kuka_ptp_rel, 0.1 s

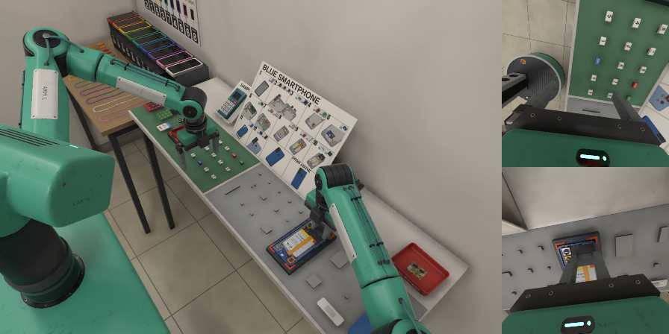R joints 76 18 -76 85 75 -98 64, 622 -26 45, 0 0 -100, 1 -100 0, 31. L joints -42 118 29 117 102 -67 -48, 486 388 86, 0 0 -100, 100 2 0, 110. Torso joints 606. Base. Camera 138 -329 839, 43 55 -71, 80 -61 1

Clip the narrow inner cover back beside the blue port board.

R: PTP_REL {A1 -0.22, A2 1.62, A3 0.29, A4 2.38, A5 0.27, A6 -0.45, A7 0.67}
R: GRIP(34.1)
